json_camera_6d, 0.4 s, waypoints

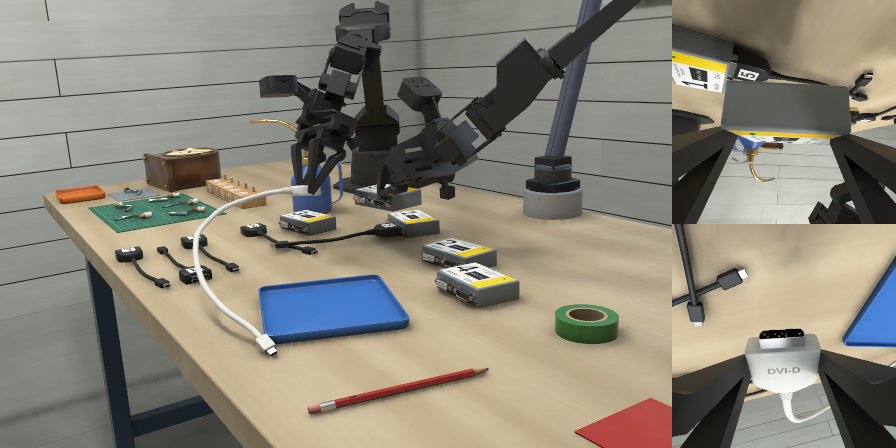R -44 -57 1005, -30 95 -11, 41 2 -91, 39. L 92 -56 1024, -48 38 79, -79 19 -58, 59. Camera 291, -6 -97 -23
{"right": {"position": [-0.044, -0.057, 1.005], "rotation": [0.859, 0.323, 0.396, 0.411, 0.024, -0.911], "gripper": 0.039}, "left": {"position": [0.092, -0.056, 1.024], "rotation": [0.374, 0.903, -0.211, -0.793, 0.193, -0.579], "gripper": 0.059}}

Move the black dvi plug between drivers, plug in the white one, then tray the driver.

{"right": {"position": [-0.045, -0.058, 1.006], "rotation": [0.858, 0.329, 0.395, 0.412, 0.021, -0.911], "gripper": 0.029}, "left": {"position": [0.091, -0.056, 1.024], "rotation": [0.374, 0.903, -0.211, -0.793, 0.193, -0.579], "gripper": 0.049}}
